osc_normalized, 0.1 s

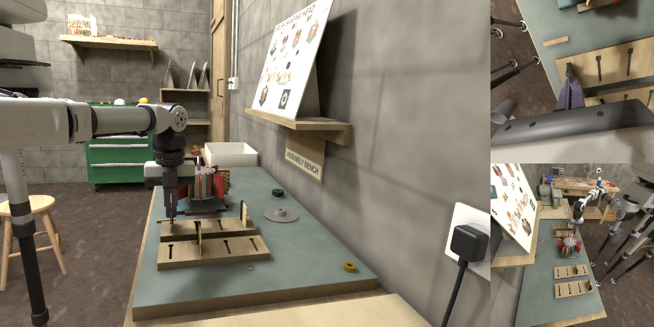R 574 -82 89, 0 0 -100, 100 6 0, 2. Base. Camera 632 -762 377, 17 96 -24, 99 -16 3

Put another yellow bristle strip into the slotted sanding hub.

[-0.001, 0.008, 0.052, 0.000, 0.000, 0.000, 1.00, 0.000, 0.000, 0.000]
